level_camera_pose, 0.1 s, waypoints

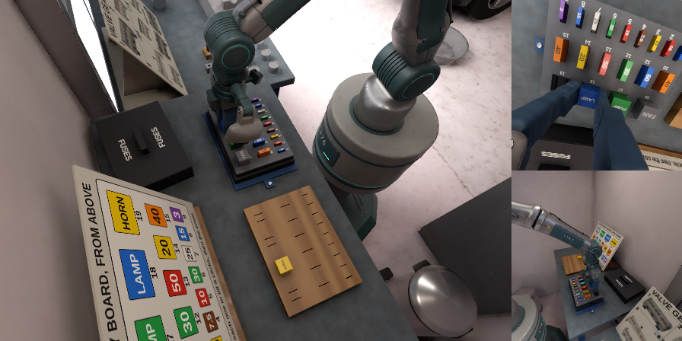R -21 600 442, 0 100 0, 39 0 -92, 27. Camera 1524, 6 88 48, 100 -7 0
R495650361500600500539500408027

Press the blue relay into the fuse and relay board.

R494653361501600499539499408016
